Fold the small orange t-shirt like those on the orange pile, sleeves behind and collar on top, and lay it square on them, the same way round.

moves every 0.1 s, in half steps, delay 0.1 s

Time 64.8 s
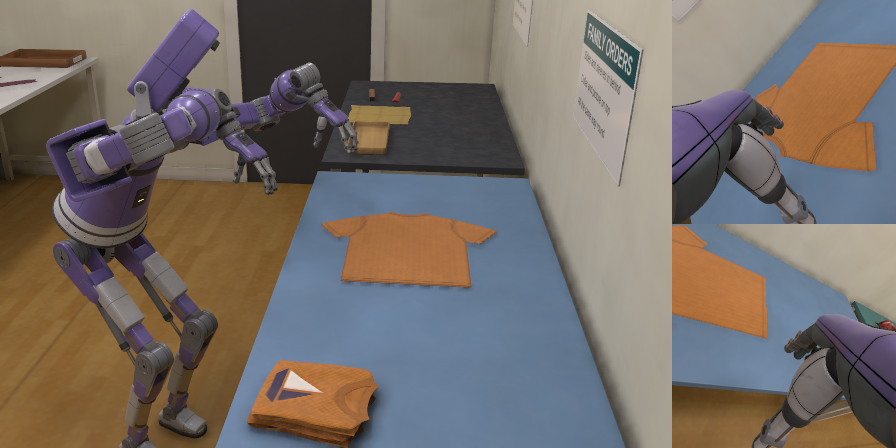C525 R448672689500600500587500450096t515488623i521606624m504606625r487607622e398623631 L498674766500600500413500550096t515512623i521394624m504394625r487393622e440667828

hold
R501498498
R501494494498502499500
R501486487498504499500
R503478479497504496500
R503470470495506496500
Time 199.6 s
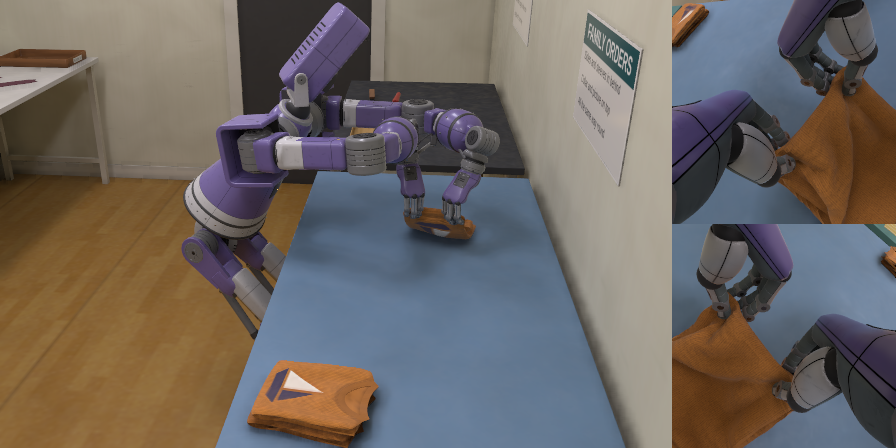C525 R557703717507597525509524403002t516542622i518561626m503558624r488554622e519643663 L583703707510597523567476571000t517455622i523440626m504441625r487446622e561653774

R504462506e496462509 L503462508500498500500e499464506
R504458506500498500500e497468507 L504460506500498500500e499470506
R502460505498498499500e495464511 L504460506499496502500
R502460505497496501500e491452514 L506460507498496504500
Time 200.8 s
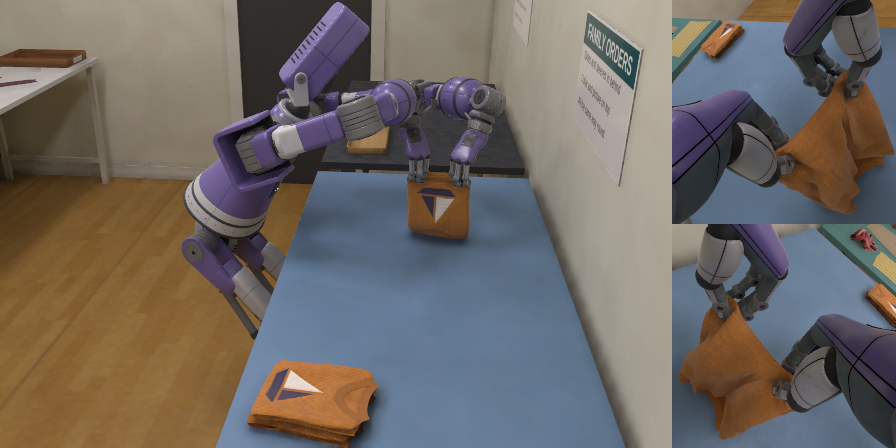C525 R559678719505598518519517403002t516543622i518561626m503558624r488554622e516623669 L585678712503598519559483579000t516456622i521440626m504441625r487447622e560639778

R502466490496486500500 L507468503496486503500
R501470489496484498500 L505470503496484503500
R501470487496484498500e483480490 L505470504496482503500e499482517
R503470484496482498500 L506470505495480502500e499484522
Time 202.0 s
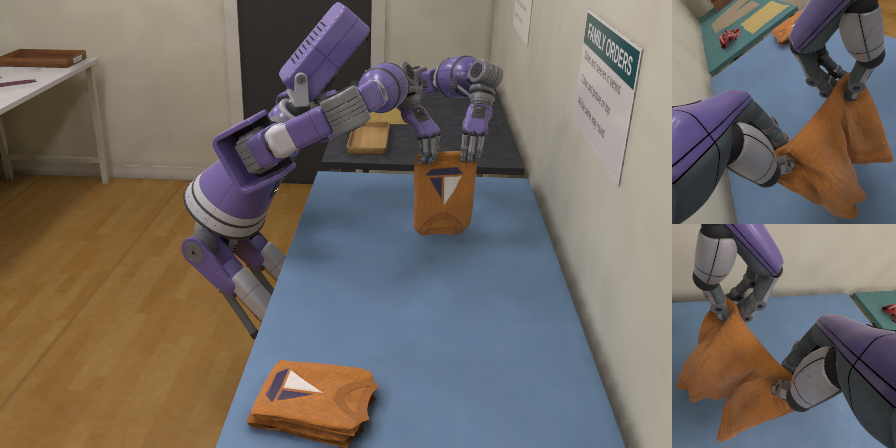C525 R562661709502599511558507419001t518543622i518561626m503558624r488554622e507616661 L589661714493599509520493598000t515455622i521440626m504441625r487447622e559632789

R514486480497476496500 L510484502496476500500
R514486480497476496500 L509486504496474500500
R516488479497476496500 L510488502496474500500m501514494
R518490480497476496500 L508490502496476500500
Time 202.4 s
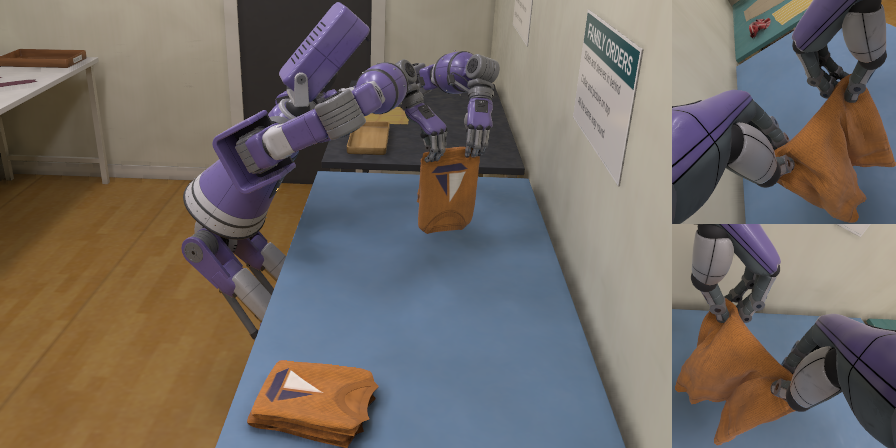C525 R564659705503600509570504428001t518543622i518561626m503558624r488554622e504617656 L590659714491600504504496600000t515455622i521439626m504441625r487447622e559631794

R516490479497476496500 L508490502496476498500e492482523
R516492481497476496500 L506492501496474498500e492482523
R516494481499476497500 L505494503496476500500
R517496482499476497500 L504496502497476501500
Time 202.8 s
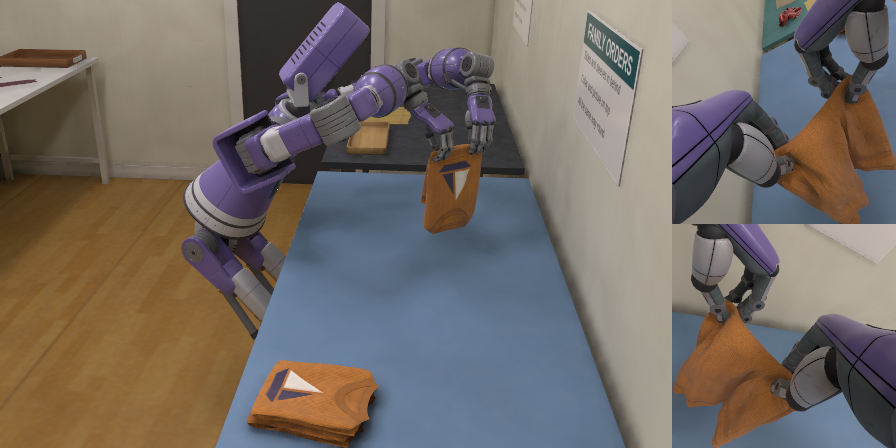C525 R568656701504600507583501444001t519544622i518561626m503557624r488553622e501619651 L592656714491600499483499599000t515455622i521440626m505441626r487447622e558628799

R517498482499478497500 L506496501498476499500
R517498482499478497500 L504496500496476498500
R517496483499478497500i502472488 L503496499496478498500
R517496483499478497500 L502498501498478499500
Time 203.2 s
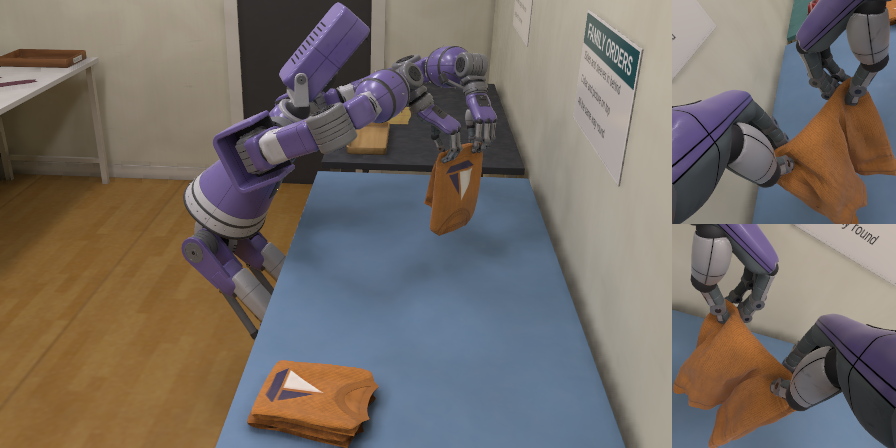C525 R572656697504600507591499459000t519544622i518561626m503557624r488553622e499622647 L593656714492600496466501594000t515455622i521440626m505441626r487447622e557627802

R517498483499480497500r500499500 L502498501498478499500
R516500485499480497500m501489495 L501498498498480499500t506467480
R516498485499480497500 L501498498498480499500
R515498487499480497500 L501498498498480499500
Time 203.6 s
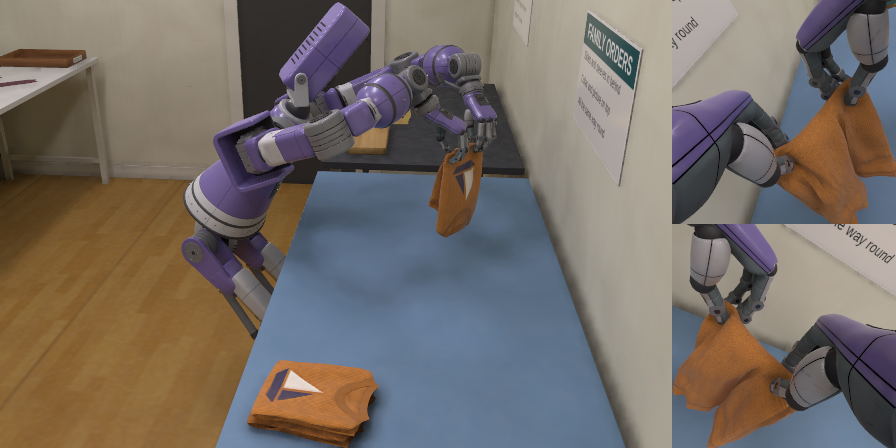C525 R576655694505600507596497473000t520544622i519561626m503556624r488553622e498625644 L593655714493600493452503588000t515455622i521440626m505440626r487447622e555625805

R513498486501482498500t501533479i501471487 L501498498498482499500
R513500486501484498500 L501500498498484499500
R514498489499484497500 L501498498499484497500e491482505
R513500491499486497500 L501498498499484497500i499528487
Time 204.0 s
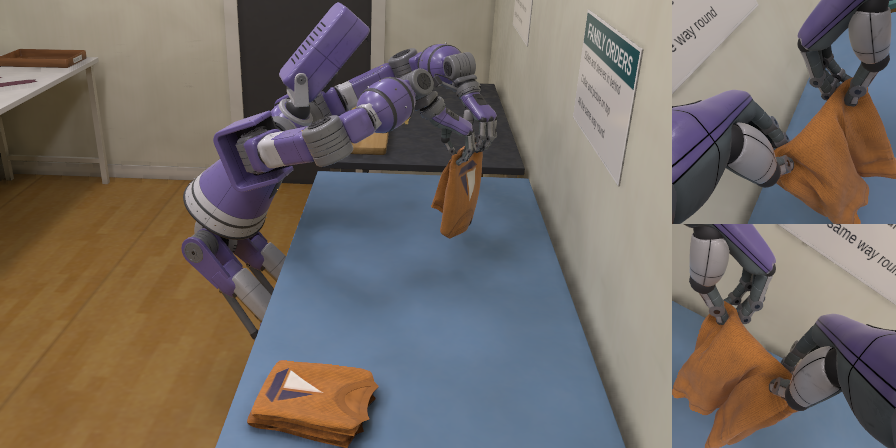C525 R579655691506600508599496486000t521544622i520561626m503556624r488552622e497628642 L594655714495599491441504581000t515455622i521440626m505440626r487447622e554623806

R511500490501486498500 L499500497498484499500
R511500490501486498500 L499502497498486499500
R511498492501488498500t500533480 L501500498500488500500e500502500
R510500493500490500500 L500498500500488500500
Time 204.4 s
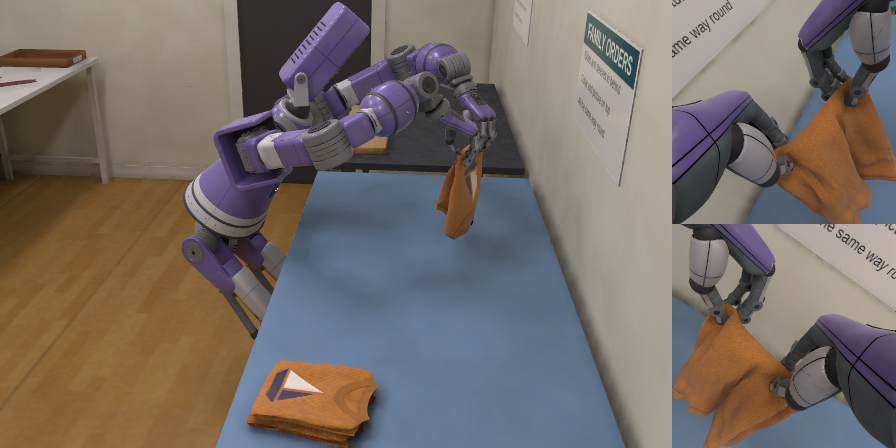C525 R581655689506599508600494496000t521544622i520561626m503555624r488552622e497630641 L594655713497599490433506574000t514455622i520440626m505440626r487447622e553620806

R509500495500490500500 L501500498500488500500e503506499
R507500494500490500500r500499500 L499500497501492498500
R505500494501492498500t500533480 L499500497500492500500
R504500495501494498500 L499498497498494499500
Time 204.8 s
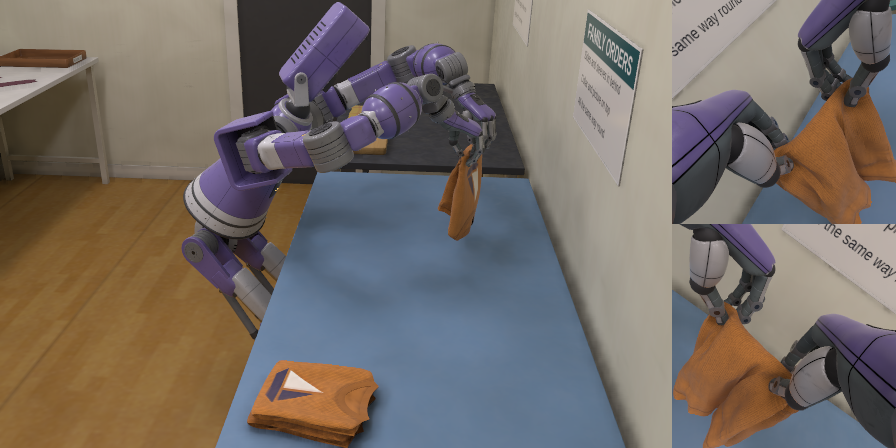C525 R583655688506599509600494504000t522544622i520562626m503555624r488552622e497631641 L594655713498599490428506569000t514455622i520440626m505440626r487447622e554621805

R504500497500496500500 L498500499498496499500
R503500499 L500500500500496500500
R503500499500498500500
hold
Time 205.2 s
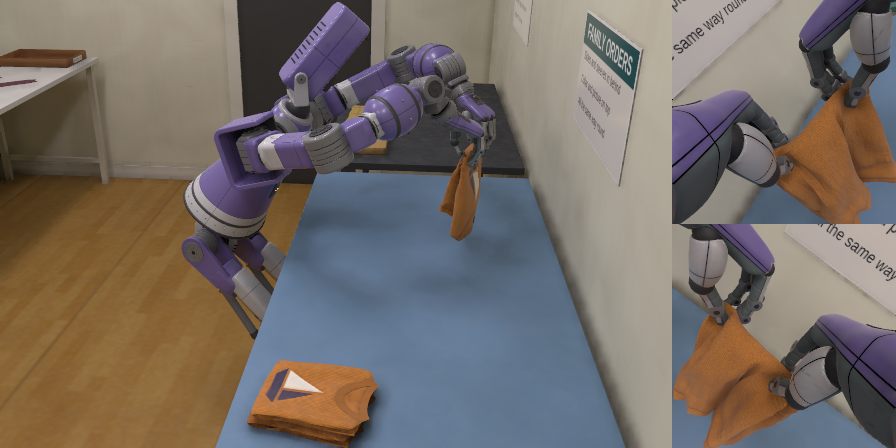C525 R584655687506599509600494506000t522544622i520562626m503555624r488552622e497632641 L594655712499599489425506566000t514455622i520440626m505440626r487447622e553621805

hold
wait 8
B500498500
B500497500
B499495501
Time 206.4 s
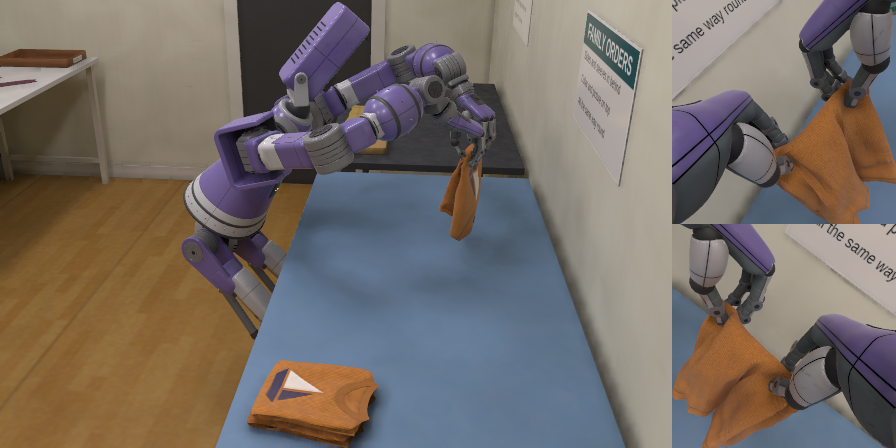C525 R584655687506599509600493507000t522544622i520562626m503555624r488552622e497632640 L594655712499599489425506566000t514455622i520440626m505440626r487447622e553621805

B499493501
B499491501
B499489501
B499487502
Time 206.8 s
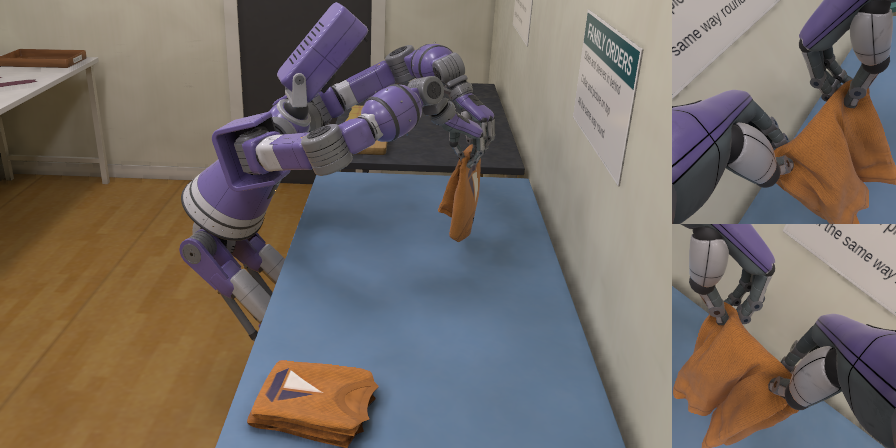C525 R583655685506599509600493507000t522544622i520562626m503555624r488552622e496632638 L592655710499599489425506566000t514455622i520440626m505440626r487447622e552621802

B498486502
B498485502
B498483502
B498481502
